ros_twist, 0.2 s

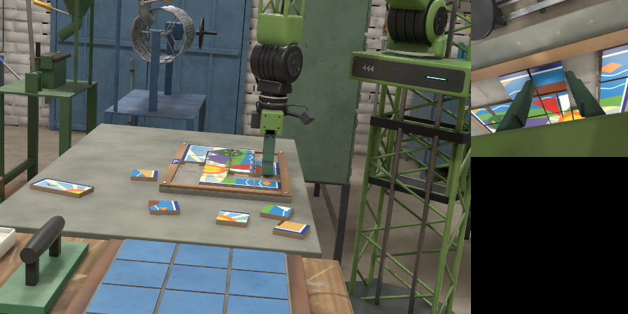R 698 -3 15, 0 0 -100, 78 63 0, 60. Base. Camera 1869 878 391, -75 -62 -24, -65 75 8

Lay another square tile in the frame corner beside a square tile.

twist: {linear: {x: 0.011, y: 0.013, z: 0.042}, angular: {x: 0.00, y: 0.01, z: -0.09}}
gripper: {position: 0.060}
cmd_vel: {linear: {x: 0.000, y: 0.000}, angular: {z: 0.00}}
